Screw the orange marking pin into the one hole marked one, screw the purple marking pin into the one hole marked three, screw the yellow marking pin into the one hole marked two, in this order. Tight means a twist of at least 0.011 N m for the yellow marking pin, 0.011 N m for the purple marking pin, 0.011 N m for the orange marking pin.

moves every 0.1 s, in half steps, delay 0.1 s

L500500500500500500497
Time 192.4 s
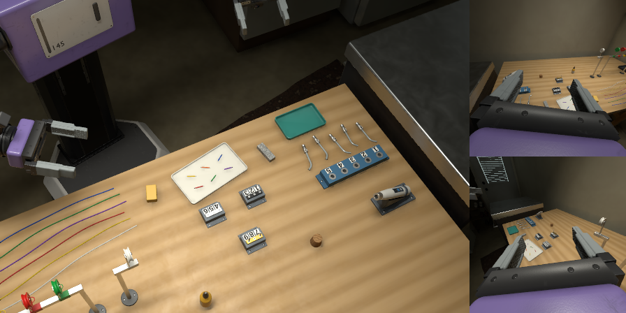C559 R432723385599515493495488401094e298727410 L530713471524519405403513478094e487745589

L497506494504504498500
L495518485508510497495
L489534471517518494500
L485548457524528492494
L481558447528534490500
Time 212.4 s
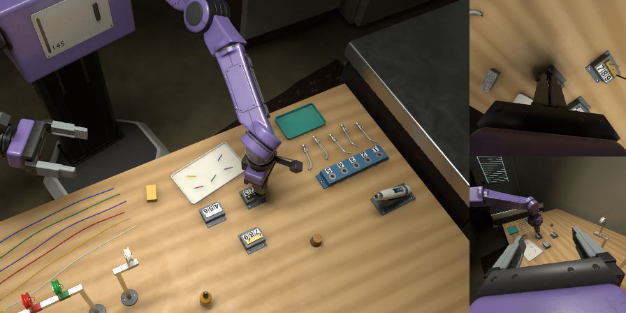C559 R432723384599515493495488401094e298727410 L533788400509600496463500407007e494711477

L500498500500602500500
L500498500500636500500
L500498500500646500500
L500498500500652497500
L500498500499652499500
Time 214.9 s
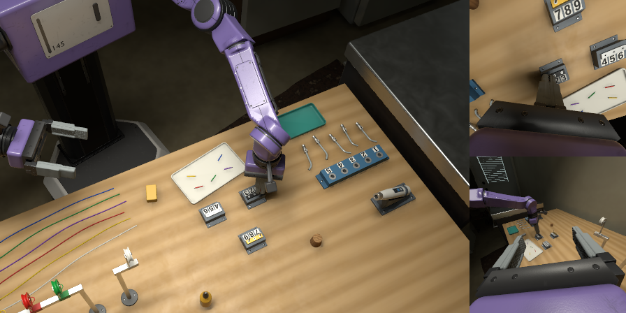C559 R432723385599515493495488401094e298727410 L532788400499599489400500508004e499713480

L501498501500366500500
L501498501500354500500
L501498501500350500500
L500498500500348500500
L500500500500362500500
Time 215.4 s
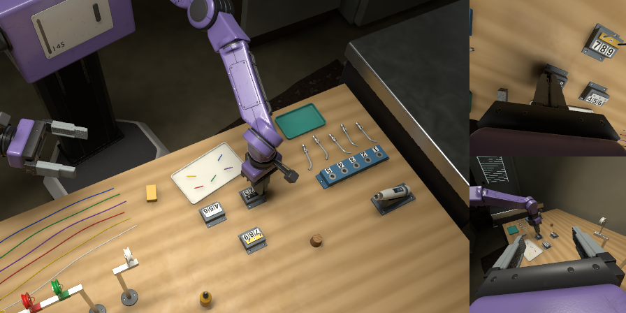C559 R432723385599515493495488401094e298728410 L533788400507599493431500428007e497710479

L500500500501440499500
L500500500501528499493
L500500500500600500500
L500500500500634500500
L500500500500646500500
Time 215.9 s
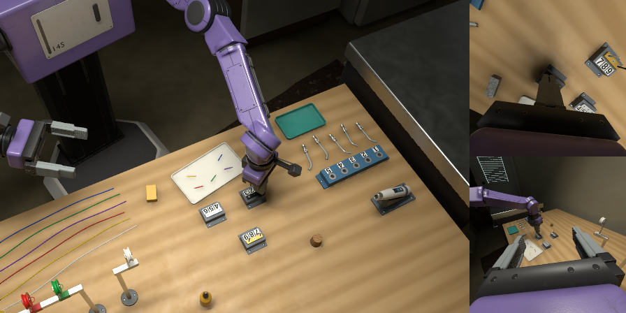C559 R432723384599515493495488401094e298728410 L532788400508599494439500421002e495711477

L499500501500650500500
L499500501500652500500
L499500501500638500500
L499500501500560500500e499506499
L500500500500472500510
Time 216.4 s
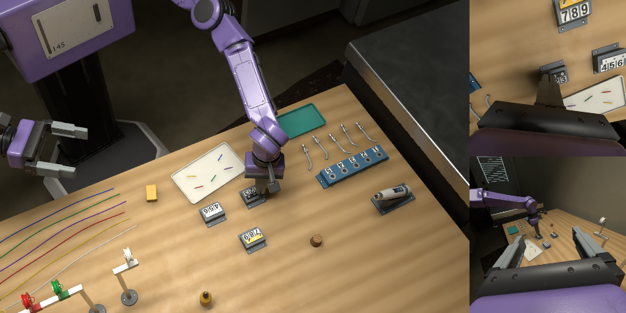C559 R432723384599515493495488401094e298728410 L532788400499599490400500507001e498713480

L500500500500400500507
L501498501499366499500
L501498501499354499500
L501498501499350499500
L501500501500348500500e469502477
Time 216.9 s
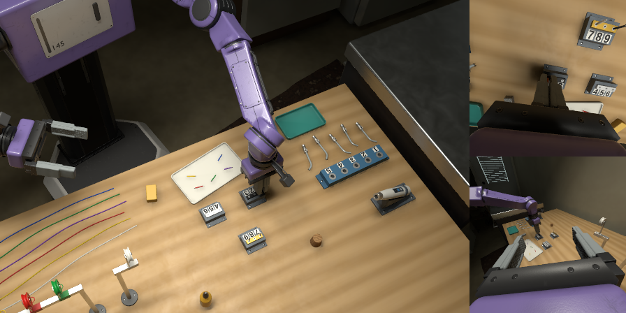C559 R432723385599515493495488401094e298727410 L532788400506599492418500443007e498710479

L500498500500362500500
L500500500500440500500
L499500499500530500493
L500500500500600500500
L500500500500634500500
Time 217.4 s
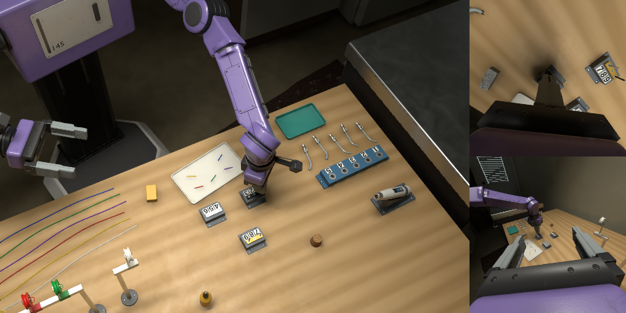C559 R432723384599515493495488401094e298727410 L532788400509599495453500412002e494711476

L500498500500646500500
L500498500500650500500
L499498501500652500500
L499498501499636499500
L499498501499560499500
